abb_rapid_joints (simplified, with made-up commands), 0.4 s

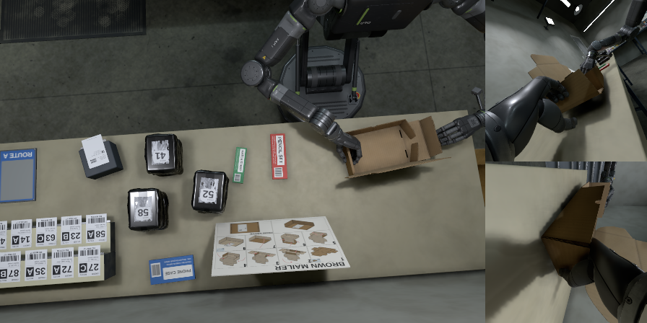R joints 46 43 -50 107 61 -43 -65, 541 -105 27, 75 7 -66, -10 100 0, 3, tips 17 39 123, 16 57 124, 3 57 124, -12 56 121, -27 56 109. L joints 28 59 -31 88 147 -57 -90, 471 237 57, 25 -70 -67, -22 64 -74, 49, tips 15 -15 125, 21 -79 125, 4 -79 125, -12 -80 121, -28 -82 109. Torso joints 266. Base. Camera 722 -518 1339, -15 1 -99, 7 100 0
T_ROB_R: MoveAbsJ [45.9,43.0,-50.5,106.6,61.4,-43.0,-65.2], v10, fine, tool0;
T_ROB_R: g_MoveTo 3.1;
T_ROB_R: Set_thumb [16.9,38.8,122.9];
T_ROB_R: Set_index [16.5,56.8,123.8];
T_ROB_R: Set_middle [3.4,57.1,123.5];
T_ROB_R: Set_ring [-12.0,56.5,121.2];
T_ROB_R: Set_little [-27.5,56.2,108.7];
T_ROB_L: MoveAbsJ [28.2,58.6,-30.8,88.1,147.3,-56.7,-90.3], v10, fine, tool0;
T_ROB_L: g_MoveTo 49.0;
T_ROB_L: Set_thumb [14.9,-14.9,124.8];
T_ROB_L: Set_index [21.0,-78.6,125.2];
T_ROB_L: Set_middle [4.0,-79.2,125.4];
T_ROB_L: Set_ring [-12.4,-79.8,121.1];
T_ROB_L: Set_little [-27.6,-81.7,108.9];
Set_torso [266.4];
Set_base [0.0,0.0,0.0];

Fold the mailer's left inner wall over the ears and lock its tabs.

T_ROB_R: MoveAbsJ [44.5,42.9,-50.5,106.2,59.6,-41.0,-65.4], v20, fine, tool0;
T_ROB_R: g_MoveTo 0.0;
T_ROB_R: Set_thumb [21.3,76.5,100.0];
T_ROB_R: Set_index [19.5,38.5,115.8];
T_ROB_R: Set_middle [4.2,49.2,119.9];
T_ROB_R: Set_ring [-11.9,51.8,119.5];
T_ROB_R: Set_little [-27.5,56.1,108.7];
T_ROB_L: MoveAbsJ [25.7,50.4,-27.4,88.4,142.1,-54.8,-89.5], v150, fine, tool0;
T_ROB_L: g_MoveTo 49.6;
T_ROB_L: Set_thumb [15.0,-14.6,124.8];
T_ROB_L: Set_index [21.0,-79.1,125.3];
T_ROB_L: Set_middle [4.1,-79.4,125.5];
T_ROB_L: Set_ring [-12.4,-79.0,121.1];
T_ROB_L: Set_little [-27.7,-80.9,108.9];
